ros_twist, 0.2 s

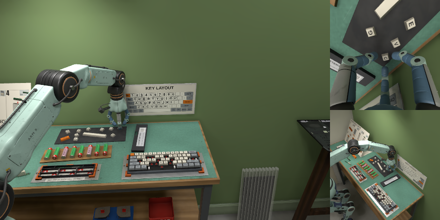R 616 -142 31, -1 0 -100, 94 34 -1, 36, tips 0 -26 146, 23 13 146, -23 13 146. Base. Camera -372 -505 716, 86 11 -50, 14 -99 1

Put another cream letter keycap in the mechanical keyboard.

twist: {linear: {x: 0.000, y: 0.001, z: -0.024}, angular: {x: 0.00, y: 0.00, z: 0.00}}
gripper: {position: 0.029}
thumb: {thumb_x: 0.000, thumb_y: 0.021, thumb_z: 0.000}
index: {index_x: -0.021, index_y: -0.010, index_z: 0.000}
middle: {middle_x: 0.021, middle_y: -0.010, middle_z: 0.000}
cmd_vel: {linear: {x: 0.000, y: 0.000}, angular: {z: 0.00}}
